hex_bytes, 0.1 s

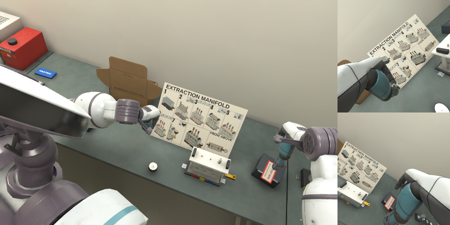R 439 647 414, 0 100 -1, 34 1 94, 59, tips 22 3 153, 21 113 155, 9 54 93. L 11 879 648, 1 100 5, -56 5 -83, 0, tips 22 -46 153, 24 -72 154, 9 -56 79. Camera 1063, 8 76 65, 99 -11 0

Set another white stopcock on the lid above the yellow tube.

8008008008008008008088008008008008008008008008009117B07CA8048178E0FF5800800800800800800800800800
